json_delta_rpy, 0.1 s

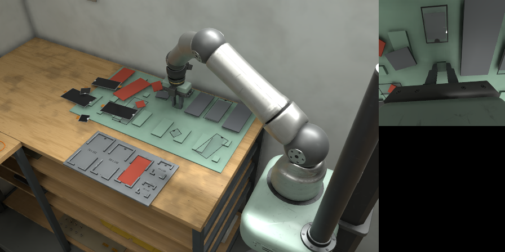R 604 -258 19, 1 0 -100, -100 -1 -1, 22. Base. Camera -19 728 990, 36 -63 -69, -87 -49 -1

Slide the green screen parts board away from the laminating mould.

{"arm": {"position": {"x": -4.3, "y": 0.2, "z": 0.0}, "grip": 0.12}}
